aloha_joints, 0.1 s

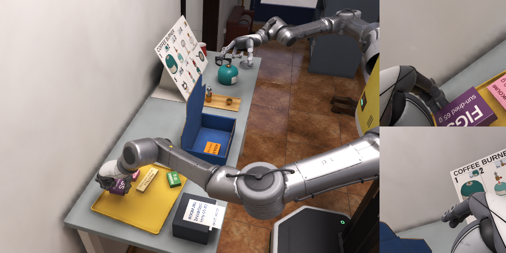R joints 5 80 -12 130 65 -24 85, 573 -303 259, 18 85 -50, 98 -21 0, 104, tips 9 -10 133, 26 112 135, 6 113 135, -11 43 71. L joints 64 40 -65 59 55 -49 38, 866 300 70, 0 1 -100, -100 2 0, 47, tips 13 -20 134, 25 -83 135, 7 -83 135, -11 -47 60. Torso joints 721. Base. Camera 480 853 875, 19 -74 -65, -97 -24 0
[1.113, 0.705, -1.133, 1.026, 0.957, -0.847, 0.661, 0.46, 0.013, -0.020, 0.134, 0.025, -0.083, 0.135, 0.007, -0.083, 0.135, -0.011, -0.047, 0.060, 0.081, 1.403, -0.217, 2.266, 1.130, -0.419, 1.484, 1.00, 0.009, -0.010, 0.133, 0.026, 0.112, 0.135, 0.006, 0.113, 0.135, -0.011, 0.043, 0.071, 0.721, 0.000, 0.000, 0.000]

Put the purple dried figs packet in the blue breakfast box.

[1.057, 0.810, -1.107, 1.316, 0.859, -0.954, 0.831, 0.32, 0.014, -0.033, 0.132, 0.025, -0.076, 0.134, 0.006, -0.076, 0.133, -0.011, -0.047, 0.060, 0.081, 1.402, -0.217, 2.265, 1.129, -0.420, 1.484, 1.00, 0.009, -0.010, 0.133, 0.026, 0.112, 0.135, 0.007, 0.113, 0.135, -0.011, 0.043, 0.072, 0.721, 0.000, 0.000, 0.000]
